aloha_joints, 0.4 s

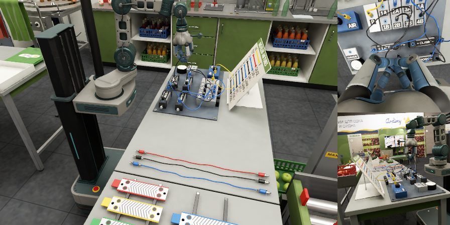R joints -68 59 -5 108 4 70 154, 446 199 1050, 10 -1 -99, -84 -53 -8, 2, tips 0 -11 156, 11 0 155, 0 10 155, -10 0 156. Torso joints 568. Base. Camera 572 -1043 1584, -14 80 -59, 99 17 -1
[-1.194, 1.024, -0.079, 1.892, 0.070, 1.227, 2.687, 0.01, 0.000, -0.011, 0.156, 0.011, 0.000, 0.155, 0.000, 0.010, 0.155, -0.010, 0.000, 0.156, 0.568, 0.000, 0.000, 0.000]

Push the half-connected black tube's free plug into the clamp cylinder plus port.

[-1.208, 1.064, -0.063, 2.019, -0.018, 1.180, 2.779, 0.00, 0.000, -0.004, 0.152, 0.000, 0.000, 0.149, 0.000, -0.001, 0.149, 0.001, 0.000, 0.149, 0.568, 0.000, 0.000, 0.000]
